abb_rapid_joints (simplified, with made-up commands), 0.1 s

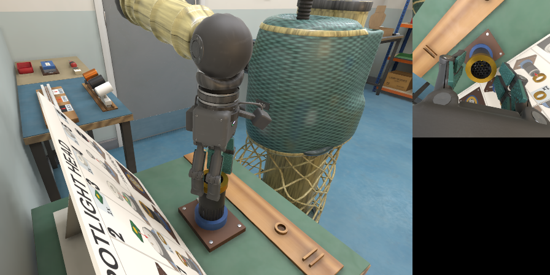R joints 114 4 81 89 114 84 -39, 654 247 121, 1 0 -100, 86 50 1, 68. Torso joints 457. Camera 904 517 420, -56 -66 -51, -77 63 3
MoveAbsJ [114.0,3.9,80.7,88.7,113.8,83.7,-38.6], v10, fine, tool0;
g_MoveTo 68.1;
Set_torso [456.9];

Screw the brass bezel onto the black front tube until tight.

MoveAbsJ [111.5,4.2,83.6,88.7,111.2,86.0,-63.6], v150, fine, tool0;
